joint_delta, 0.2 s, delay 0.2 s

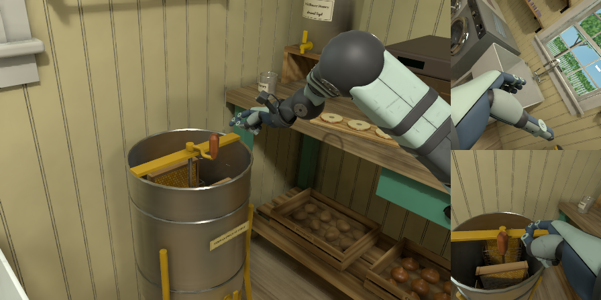R joints 128 4 -74 109 -48 24 66, 464 -576 969, 65 9 -75, 19 -98 4, 0, tips 27 66 79, 24 92 102, 5 34 53, -8 31 50. L joints 138 63 45 133 -3 29 36, 515 109 1116, 38 -91 15, -90 -33 28, 81, tips 13 10 103, 18 -89 104, 3 -89 105, -11 -90 102. Torso joints 631. Camera 458 288 1377, 4 -89 -46, -100 -6 3

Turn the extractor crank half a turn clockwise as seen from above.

R457499550484552535545500t500500501i500501500m500500500r500500500 L500500500500500500500500
